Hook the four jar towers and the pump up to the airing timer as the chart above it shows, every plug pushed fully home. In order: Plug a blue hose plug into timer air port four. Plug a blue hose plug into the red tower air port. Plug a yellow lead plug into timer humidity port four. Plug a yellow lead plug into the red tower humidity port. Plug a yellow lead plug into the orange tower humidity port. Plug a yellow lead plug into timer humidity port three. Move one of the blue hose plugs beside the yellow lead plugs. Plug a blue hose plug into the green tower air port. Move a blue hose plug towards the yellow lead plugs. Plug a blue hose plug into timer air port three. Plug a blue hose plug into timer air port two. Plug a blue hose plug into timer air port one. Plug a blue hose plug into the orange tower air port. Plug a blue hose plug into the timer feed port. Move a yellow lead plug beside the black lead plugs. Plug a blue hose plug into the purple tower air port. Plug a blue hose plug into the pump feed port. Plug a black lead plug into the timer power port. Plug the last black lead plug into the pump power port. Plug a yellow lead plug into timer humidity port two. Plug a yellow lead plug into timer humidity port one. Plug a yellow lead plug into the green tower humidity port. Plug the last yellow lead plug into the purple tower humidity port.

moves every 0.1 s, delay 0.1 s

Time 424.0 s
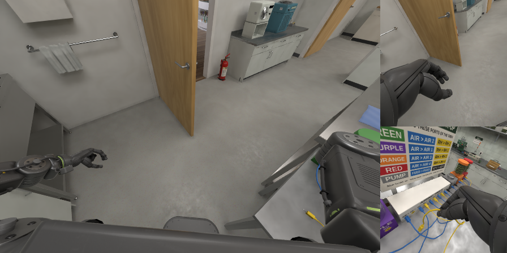C551 R686600244523592531581500441000t513535605i514543606m505538552r491536546l481535542e603574292 L408629313538593501501500400021t512478605i520444606m505444605r492466556l482467550e375535241 E504550

hold
hold
hold
hold
hold
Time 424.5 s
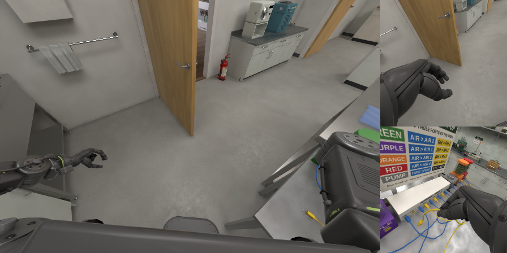C551 R686600244523592531581500441000t513535605i514543606m505538552r491536546l481535542e603574292 L408629313538593501501500400021t512478605i520444606m505444605r492466556l482467550e375535241 E504550

hold
hold
hold
hold
hold
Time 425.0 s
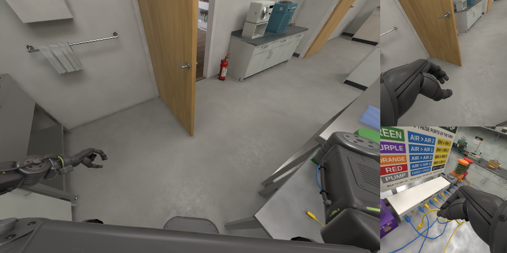C551 R686600244523592531581500441000t513535605i514543606m505538552r491536546l481535542e603574292 L408629313538593501501500400021t512478605i520444606m505444605r492466556l482467550e375535241 E504550

hold
hold
hold
hold
hold
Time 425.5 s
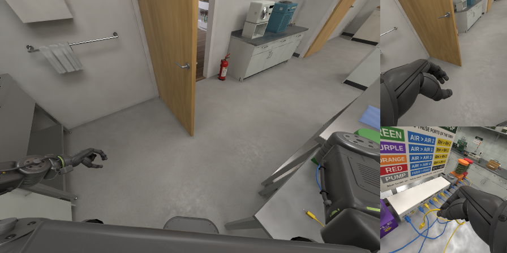C551 R686600244523592531581500441000t513535605i514543606m505538552r491536546l481535542e603574292 L408629313538593501501500400021t512478605i520444606m505444605r492466556l482467550e375535241 E504550

hold
hold
hold
hold
hold
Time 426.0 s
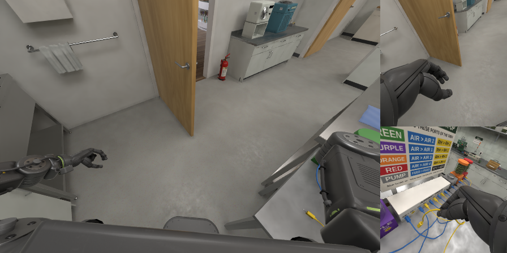C551 R686600244523592531581500441000t513535605i514543606m505538552r491536546l481535542e603574292 L408629313538593501501500400021t512478605i520444606m505444605r492466556l482467550e375535241 E504550

hold
hold
hold
hold
hold
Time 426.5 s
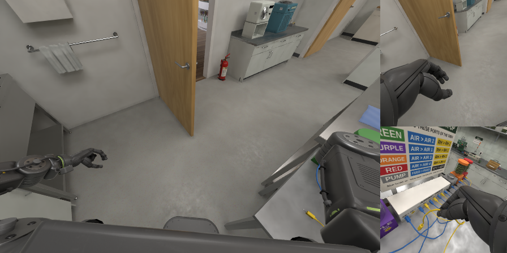C551 R686600244523592531581500441000t513535605i514543606m505538552r491536546l481535542e603574292 L408629313538593501501500400021t512478605i520444606m505444605r492466556l482467550e375535241 E504550

hold
hold
hold
hold
hold
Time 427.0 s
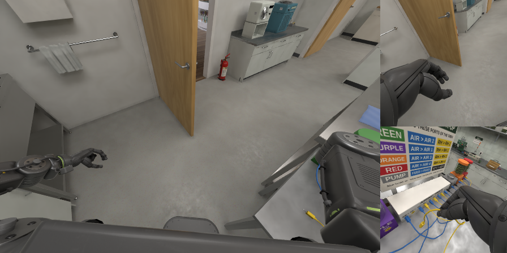C551 R686600244523592531581500441000t513535605i514543606m505538552r491536546l481535542e603574292 L408629313538593501501500400021t512478605i520444606m505444605r492466556l482467550e375535241 E504550

hold
hold
hold
hold
hold
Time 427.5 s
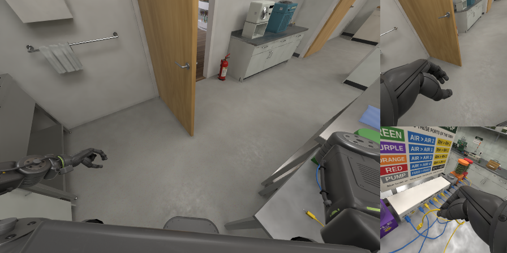C551 R686600244523592531581500441000t513535605i514543606m505538552r491536546l481535542e603574292 L408629313538593501501500400021t512478605i520444606m505444605r492466556l482467550e375535241 E504550

hold
hold
R499500499500499500500e500495502
R492500503500492500500e499486506
R482499508500484501500e498475510
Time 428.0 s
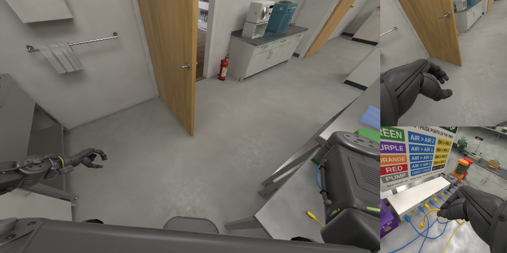C551 R686601244522592531581500441000t513535605i514543606m505538552r491536546l481535542e603574292 L408629313538593501501500400021t512478605i520444606m505444605r492466556l482467550e375535241 E504550

R473499514500475501500e497468512
R466499518500469501500t501518493i503482492e497465511
R463499520500466500500t502521491i504480490e498462509
R462499520500465500500t502524489i505477488e501451505 Le500499500
R462500520500465500500t502526487i505474486e503437501
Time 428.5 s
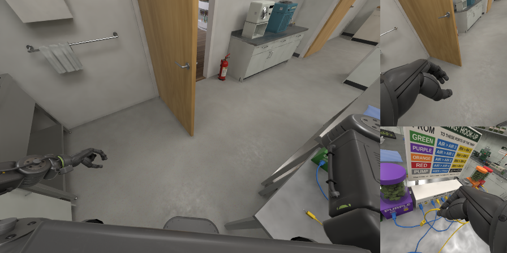C551 R675600250510593536596500473000t514536605i514543606m505538552r491536546l481535542e602562296 L408629313538593501501500400021t512478605i520444606m505444605r492466556l482467550e375535241 E504550

R462501519500466501500t503528486i506472484e505426494
R463502519500468501500t503530484i506469482e505428488
R464502519500470501500e504435483
R464503518500472501500e502445482
R465504517500473501500i506469481e502454482
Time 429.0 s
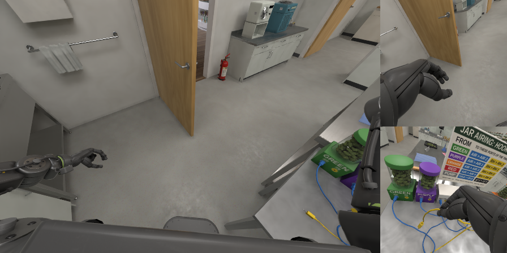C551 R659601259494593536599500516000t514536605i514543606m505538552r491536546l481535542e603537294 L408629313538593501501500400021t512478605i520444606m505444605r492466556l482467550e375535241 E504550

R467507516501475501500e503465483
R470510514501477501500e504474484
R478516509501483501500e508482483
R486521504500489500500e512487481
R493524500500494500500e516490478
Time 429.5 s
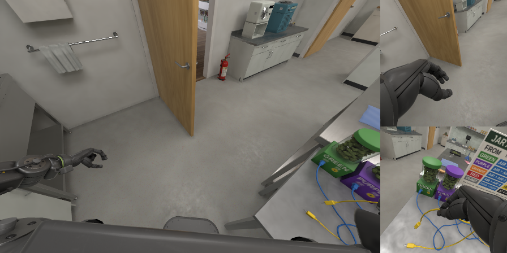C551 R648605264483593533590500545000t514536605i514543606m505538552r491536546l481535542e604523288 L408629313538593501501500400021t512478605i520444606m505444605r492466556l482467550e375535241 E504550

R497525497e518493476
R500526495e520496474
R502526493e522499471
R504527490500499500500e524502468
R506528487e525506466
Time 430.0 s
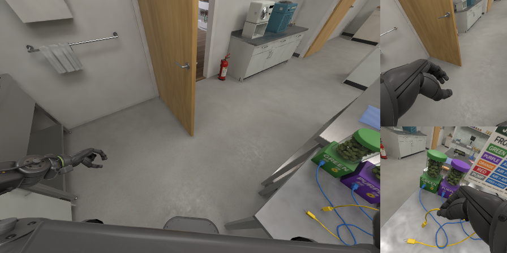C551 R647615263482593533588500548000t514536605i514543606m505538552r491536546l481535542e611521278 L408629313538593501501500400021t512478605i520444606m505444605r492466556l482467550e375535241 E504550

R508529484500499500500e525513468
R509529481500499500500
R510529480500498500500
R510529479
R510529480500498500500
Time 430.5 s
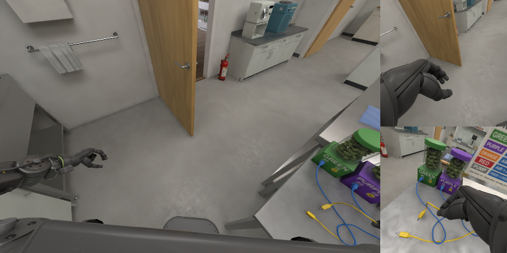C551 R650627257481593533587500550000t514536605i514543606m505538552r491536546l481535542e621526266 L407629313538593501501500400021t512478605i520444606m505444605r492466556l482467550e375536241 E504550

R510529480
R510529479500498500500
R509529479
R509529479500498500500
R510529480
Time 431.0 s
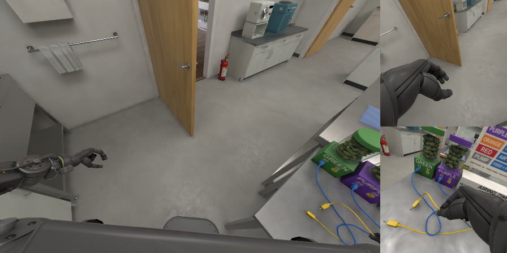C551 R654639249480592532585501552000t514536605i514543606m505538552r491536546l481535542e627536257 L407629313538593501501500400021t512478605i520444606m505444605r492466556l482467550e375536241 E504550

R510529480499498499500
R510529480499498499500
R509528481500498499500
R509526482500498500500
R506518487
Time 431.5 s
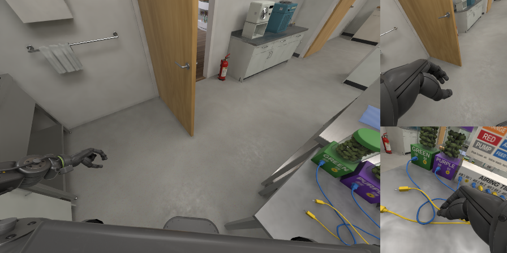C551 R657650242479593532584500555000t514536605i514543606m505538552r491536546l481535542e631546245 L407629313538593501501500400021t512478605i520444606m505444605r492466556l482467550e375536241 E504550

hold
hold
Rt502523489i505476488
Rt501515494i503484493
Rt500515494
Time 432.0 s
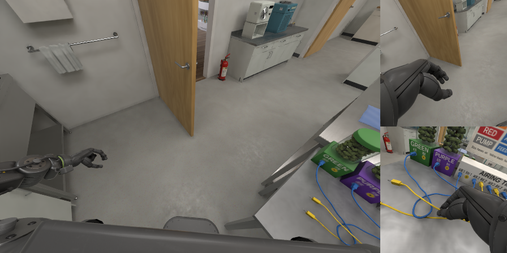C551 R659654240478593531583501555000t514536605i514543606m505538552r491536546l481535542e632550240 L407629313538593501501500400021t512478605i520444606m505444605r492466556l482467550e375535241 E504550

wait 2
R500505500
R500513500
R500514500t500512495i502487495m500500501r500500501l500500501
R499510499t499500498i500499498m500499505r500497503l500499502
Rt499489500i499510500m500498507r500498505l500499504
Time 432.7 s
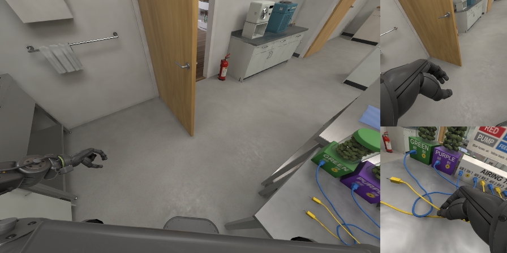C551 R659657240478593531583501555000t514536605i514544606m505538552r491536546l481535542e632552238 L407629313538593501501500400021t512478605i520444606m505444605r492466556l482467550e375535241 E504550

Rt499487500i499513500m500500506r500498508l501499505
Rt499487500i498514500m500500502l501499503
R500500500t500494500i500506500m500500502
Ri500502500m500500502l500500501
hold
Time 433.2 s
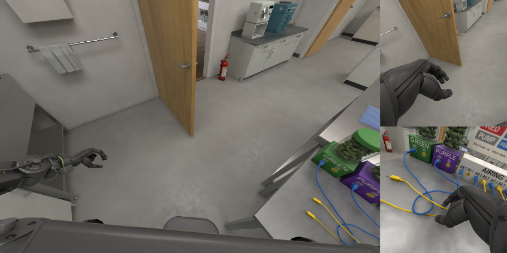C551 R659658239479593531583501555012t512522604i513557605m505537559r491533555l482533547e632552237 L407629313538593501501500400021t512478605i520444606m505444605r492466556l482467550e375535241 E504550

Rm500500502l500500501
Rl500500501
hold
Rl500500501
R501491497
R504479494l501500501
R503468503500497500500
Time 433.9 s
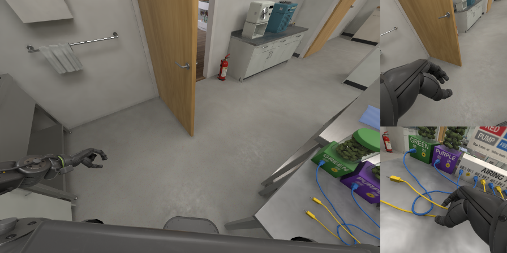C551 R659657239479593531583501555012t513522605i513557605m505536562r491534555l482533549e632552237 L407629313538593501501500400021t512478605i520444606m505444605r492466556l482467550e375535241 E504550

R499461518500494500500
R493462538500490500500
R487466555500488500500
R484471566500486500500
R482474570500485500500
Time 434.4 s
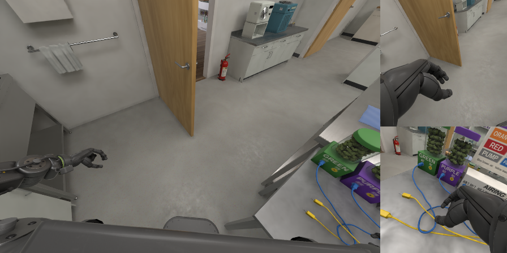C551 R657643250476593529577501563012t513522605i513557605m505536562r491534555l482533550e630543251 L407629313537593501501500400021t512478605i520444606m505444605r492466556l482467550e375535241 E504550

R483478565501486500500e483472535
R485481555501488500500e485477526
R489487539501491500500
R494492521
hold
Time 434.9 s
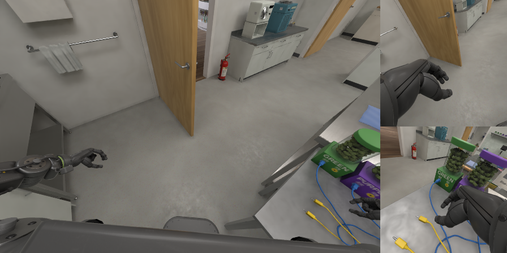C551 R652636272472593524566500575012t513522605i513557605m505536562r491534555l482533550e624533264 L408629313538593501501500400021t512478605i520444606m505444605r492466556l482467550e375535241 E504550

hold
hold
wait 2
Rt500498501i500502501m500500502
Rt500490501i500511502m499501513
Rt500479501i502522501m498513531
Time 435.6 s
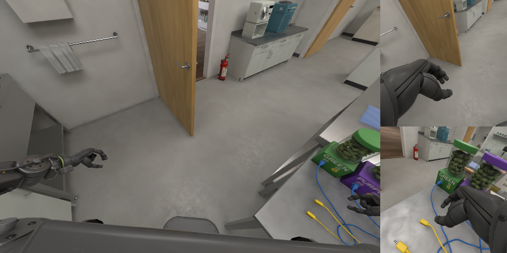C551 R651635274471593524565500576014t513521605i513558606m505536563r491534555l482533550e623532265 L407629313538593501501500400021t512478605i520444606m505444605r492466556l482467550e375535241 E504550

Rt500472499i505526499m498538539
Rt500476497i505521497m500547528
Rt500486497i505512497m502540512
Rm502522501
hold
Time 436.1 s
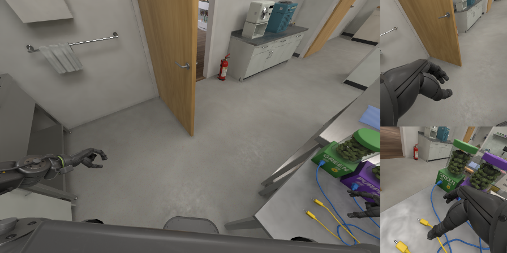C551 R651635274471593524565500576081t513491604i519587605m505584606r491534555l482533550e623532265 L407629313538593501501500400021t512478605i520444606m505444605r492466556l482467550e375535241 E504550

hold
Rm500501500
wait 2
Rt500504501i501500500m500498500
Rt500511501i500494500m500493500
Rt500516501i500489500m500488500
Rt500513500m500488500
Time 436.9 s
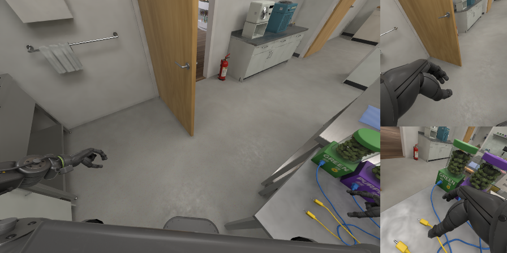C551 R651635274471593524565500576075t513497604i520582606m505585605r491534555l482533550e623532265 L407629313538593501501500400021t512478605i520444606m505444605r492466556l482467550e375535241 E504550

Rt500512500i500490499m500488500
Rt500513500i500488500m500488500
Rt500515500i500487500m500488500
Rt500512500i500488500m500488500
Rt500503500m500488500
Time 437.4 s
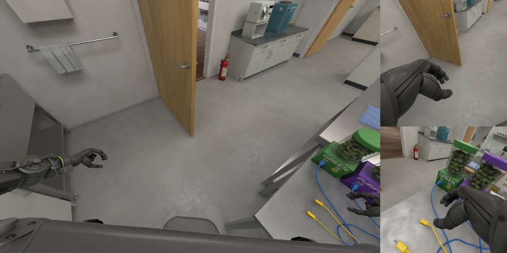C551 R651635274471593524565500576035t513518605i520564605m505566605r491534555l482533550e623532265 L407629313538593501501500400021t512478605i520444606m505444605r492466556l482467550e375535241 E504550

Rt500502500i500495500m500495500
Rt500499500i500499500m500498500
Rt501508498i500496499m500498499r500500499
Rt500502500i500498500m500498500r501500500
Rt501509498i500496499m500496499r500500499
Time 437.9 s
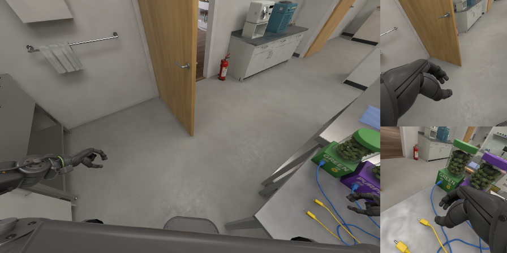C551 R651635274471593524565500576021t513523604i520557605m505557605r491534555l482533550e623532265 L407629313538593501501500400021t512478605i520444606m505444605r492466556l482467550e375535241 E504550

Rt499497501i500502501m500500501r500501500
R498507500t500497501i500501501r500500501
R495517502t499496501m500501501r500500501
R493526504
R492530505
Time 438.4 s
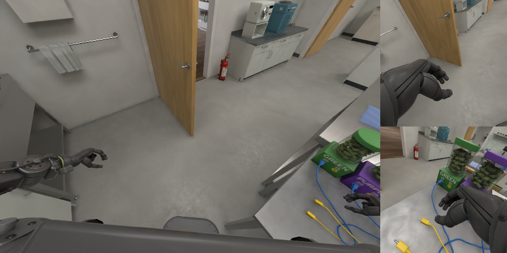C551 R651638274471593524565500576022t513523605i520557606m505557606r492534556l482533550e624533265 L408629313538593501501500400021t512478605i520444606m505444605r492466556l482467550e375535241 E504550

R494525504
hold
hold
hold
R499500499
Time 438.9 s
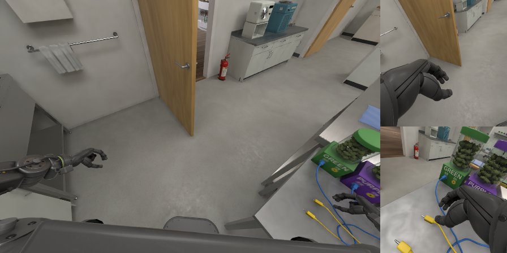C551 R649646276471593524565500576021t512523605i520557606m505556606r492534556l482533550e626538262 L407629313538593501501500400021t512478605i520444606m505444605r492466556l482467550e375535241 E504550

hold
R500501499
R498509499500501500500
R496520500
R493529501
R492532503500501500500
R492530503e512520462
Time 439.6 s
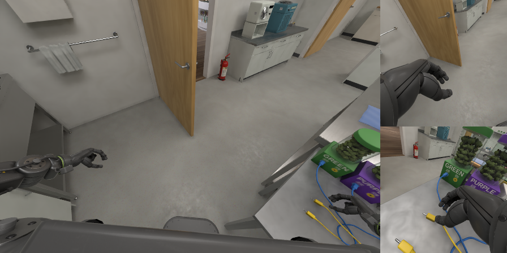C551 R648651276472593525566500575021t512523605i520557606m505556606r492534556l482533550e628542260 L408629313538593501501500400021t512478605i520444606m505444605r492466556l482467550e375535241 E504550

R493527504500501500500t500502500i500497500m500498500e512517451
R494519504t500505500i500493500m500494500e510515453
R496511502t500505500e505511468
R497505501t500505500i500493500m500494500
Rt500501500i500493499m500494500
